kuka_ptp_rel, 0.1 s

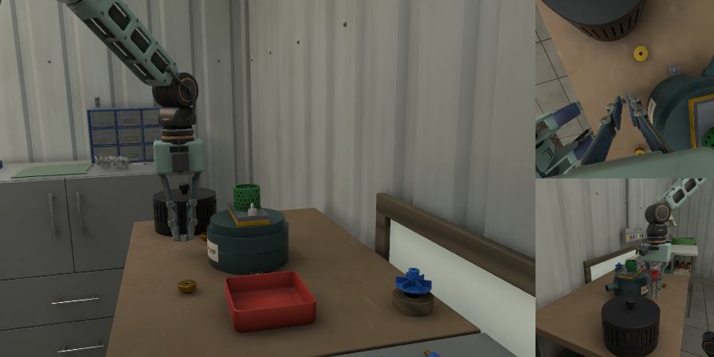R joints -16 28 19 105 -12 49 -49, 436 247 54, 0 0 -100, 100 0 0, 15. Torso joints 278. Camera 409 -653 326, 22 96 -19, 97 -23 -2

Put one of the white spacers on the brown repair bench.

PTP_REL {A1 -0.09, A2 0.66, A3 -0.19, A4 0.32, A5 -0.33, A6 -0.95, A7 0.20}
GRIP(10.3)
